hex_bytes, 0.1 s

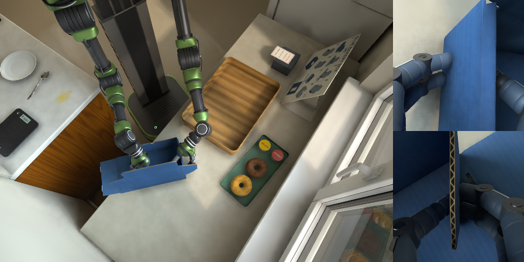R -319 1295 268, -12 84 -53, -97 1 24, 0, tips 0 -8 145, 12 7 145, -12 5 146. L -110 1285 305, -19 75 -63, -91 -37 -17, 31, tips 0 32 145, 12 -14 142, -12 -19 143. Base. Camera 2120, -3 93 37, 100 3 0

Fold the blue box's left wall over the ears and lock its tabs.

800800800800800800FFF8008008008008008008008008007FC81480A89080286EDEA800800800800800800800800800800800800
